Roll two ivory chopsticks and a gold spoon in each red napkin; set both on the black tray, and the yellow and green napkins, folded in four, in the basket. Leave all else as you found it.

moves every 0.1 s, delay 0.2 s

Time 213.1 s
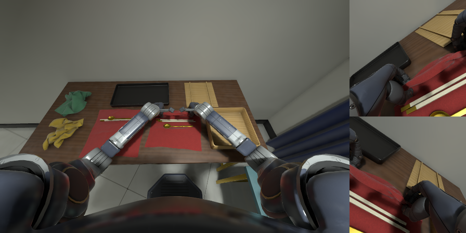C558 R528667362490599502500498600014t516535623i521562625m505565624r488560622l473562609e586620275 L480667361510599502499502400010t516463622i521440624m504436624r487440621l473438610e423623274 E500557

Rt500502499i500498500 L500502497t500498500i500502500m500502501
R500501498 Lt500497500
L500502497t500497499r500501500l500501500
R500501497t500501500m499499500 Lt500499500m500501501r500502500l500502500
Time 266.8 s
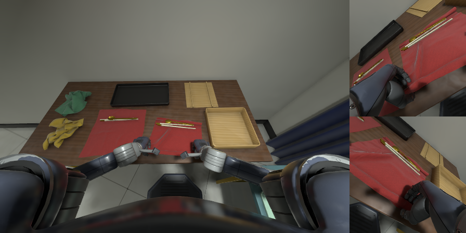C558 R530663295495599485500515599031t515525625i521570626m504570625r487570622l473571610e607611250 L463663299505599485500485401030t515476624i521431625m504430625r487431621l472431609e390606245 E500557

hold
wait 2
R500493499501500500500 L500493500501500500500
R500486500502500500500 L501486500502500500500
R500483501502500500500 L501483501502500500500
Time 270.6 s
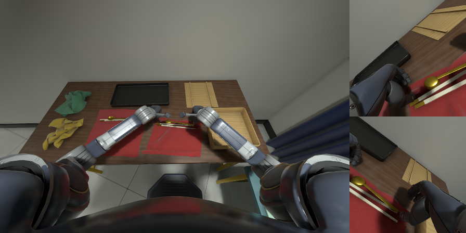C558 R531653344497600501506499600039t515520625i521574625m504574625r487575622l473576610e590621267 L475665353505600501492501400029t515475624i521432625m504431625r488430621l472429609e410616274 E500557

L500503499
hold
hold
Lt500498500i500502500m500503500r500503500l500502500
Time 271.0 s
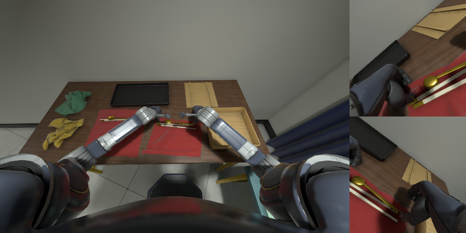C558 R531653344497600501506499600039t515520625i521574625m504574625r487575622l473576610e590621267 L475666353506600501492501400029t515475624i521432625m504431625r488430621l472429609e410617274 E500557

Lt500497500i500501500m500500501r500506500l500505500
L499503499t501493499i500503499m500501500
Lt501490498i500504499m500501499l500504500
Li500504499m500502499r500502500
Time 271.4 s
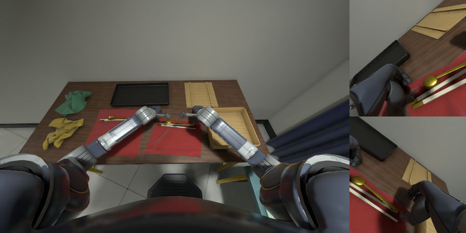C558 R531653344497600501506499600039t515520625i521574625m504574625r487575622l473576610e590621267 L475666353505600501492501400026t515474624i521433625m504432625r488435622l472432609e411617274 E500557

Lm500502500
Li500502500l500501500
Lt500498500r500501500
Lm500502501r500502500l500502500
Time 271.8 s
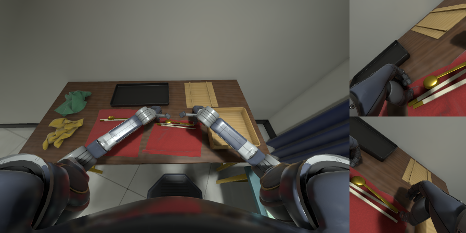C558 R531653344497600501506499600039t515520625i521574625m504574625r487575622l473576610e590621267 L475667353505600501492502400014t516465622i521438624m504434624r488437621l472436609e410617274 E500557

Li500501500
Lt500498500i500502500m500502500r500502500
Lm500502500l500502500
Lt500498500i500502500m500503500r500502500
Lt500498500
Li500502500l501501500
Lt500498499m500502500r500501500l501502500
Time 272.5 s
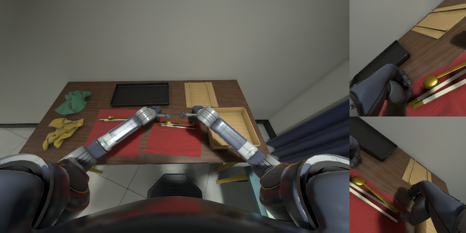C558 R531653344497600501506499600039t515520625i521574625m504574625r487575622l473576610e590621267 L475667353505600501492502400009t516463622i521440624m504437624r488441621l472439609e411617274 E500557

Lt500498499i500502499r500502500
hold
Lm500501501
hold
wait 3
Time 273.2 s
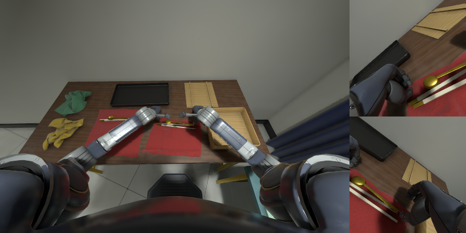C558 R531653344497600501506499600039t515520625i521574625m504574625r487575622l473576610e590621267 L475667353505600501492502400004t516460621i521443623m504439624r488443621l473441609e411617274 E500557

Lm500501500
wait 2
L500501498
L500499498
L500498498
L499496499
L499495499
L499495499t500499500
L499496500
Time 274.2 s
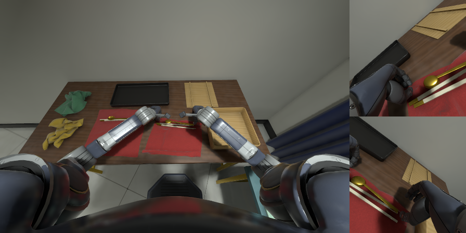C558 R531653344497600501506499600039t515520625i521574625m504574625r487575622l473576610e590621267 L475666353505600501492501400004t516460621i521443623m504440624r488443621l473441609e410617274 E500557

L498498500l500501500
L496499499i500501500
L494499500
L492499501m500501500r500501500
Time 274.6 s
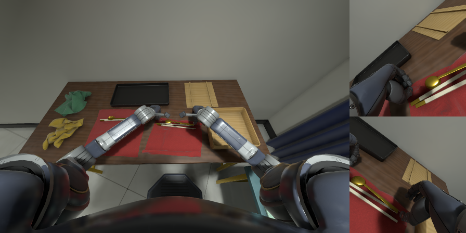C558 R531653344497600501506499600039t515520625i521574625m504574625r487575622l473576610e590621267 L474665353505600501492501400003t516459621i521443623m504440624r488443621l473441609e410616274 E500557

L491499502
L490499502
L490499502t499499500
L491500502
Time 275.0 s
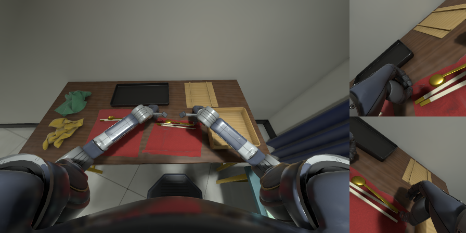C558 R531653344497600501506499600039t515520625i521574625m504574625r487575622l473576610e590621267 L471664354505600501492501400002t516459621i521444623m504441624r488444621l473442609e408616273 E500557

L492500502t499505503i500497502m500501501r500503500l500503500
L493499502t499504503i500499502m500503501r500505500l500505500
L496499501t500501502i500501501m500503501r500505500l500505500
L498499500t500497500i500504500m500504500r500505500l500505500
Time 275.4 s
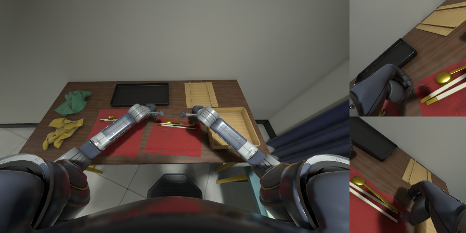C558 R531653344497600501506499600039t515520625i521574625m504574625r487575622l473576610e590621267 L467664355505600501492501400005t515462623i521442625m504441625r488446622l473443609e407615272 E500557

Lt500495500i500505500m500505500r500501500l500501500
Li500505500m500505500
Lt500499500i500501500m500501500
L500499499t500496499i500502499m500501499r500499500
